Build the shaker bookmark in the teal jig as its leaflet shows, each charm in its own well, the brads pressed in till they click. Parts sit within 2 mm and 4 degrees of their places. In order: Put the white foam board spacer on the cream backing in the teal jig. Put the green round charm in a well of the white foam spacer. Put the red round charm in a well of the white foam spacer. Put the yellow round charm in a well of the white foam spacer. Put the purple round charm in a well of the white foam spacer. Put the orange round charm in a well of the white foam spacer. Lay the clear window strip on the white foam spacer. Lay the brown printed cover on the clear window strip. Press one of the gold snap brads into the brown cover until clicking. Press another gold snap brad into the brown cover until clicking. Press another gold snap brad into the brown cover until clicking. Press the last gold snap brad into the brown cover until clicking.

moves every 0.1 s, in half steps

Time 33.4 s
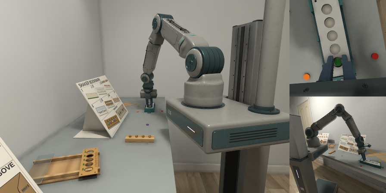C512 R508584564507595532598500479017e525457499

hold
hold
R500496500
R504482498
R514468494500502500507
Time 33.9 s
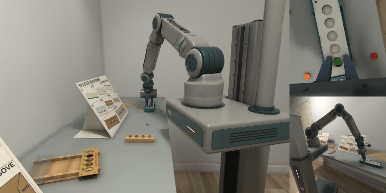C512 R509582564507595532598500479023e526456499

R539470481500514500500
R561482472501524499500
R571502467501528499500
R568516470501526499500
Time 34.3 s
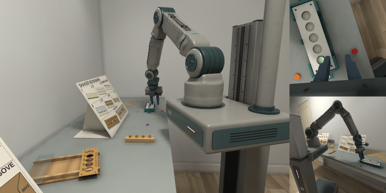C512 R520579558512594531594500465030e527450495

R553518478501520499500
R533514484501514499500
R515508492
R506502497500502500500
